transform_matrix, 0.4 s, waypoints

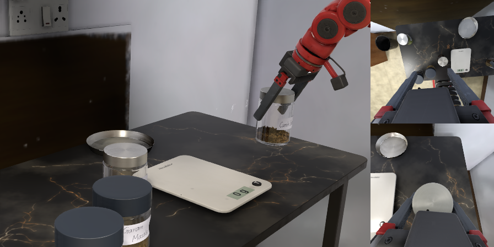R 591 -302 855, 50 -6 -87, -13 -99 0, 75. L 696 171 1147, 0 0 -100, 0 -100 0, 80. Camera 39 737 1180, 57 -76 -30, -79 -61 6
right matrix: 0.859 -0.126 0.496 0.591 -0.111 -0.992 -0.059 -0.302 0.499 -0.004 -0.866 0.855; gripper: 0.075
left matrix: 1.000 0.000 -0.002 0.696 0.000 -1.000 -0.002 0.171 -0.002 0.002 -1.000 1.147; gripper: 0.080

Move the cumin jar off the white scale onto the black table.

right matrix: 0.860 -0.131 0.492 0.585 -0.113 -0.991 -0.067 -0.337 0.497 0.002 -0.868 0.832; gripper: 0.056
left matrix: 1.000 0.000 -0.001 0.696 0.000 -1.000 -0.002 0.171 -0.001 0.002 -1.000 1.148
